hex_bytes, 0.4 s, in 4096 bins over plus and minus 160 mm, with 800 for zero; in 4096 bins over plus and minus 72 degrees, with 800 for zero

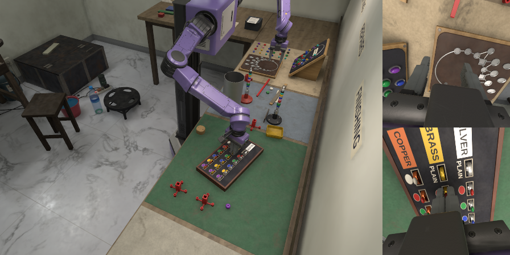R 189 890 746, 0 100 0, 73 0 -68, 5. L 521 820 1427, 0 100 0, -90 0 43, 57. Base. Camera 930, -1 70 71, 100 1 0

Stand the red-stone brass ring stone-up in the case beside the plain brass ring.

800800800800800800FEE800800800800800800660800800800
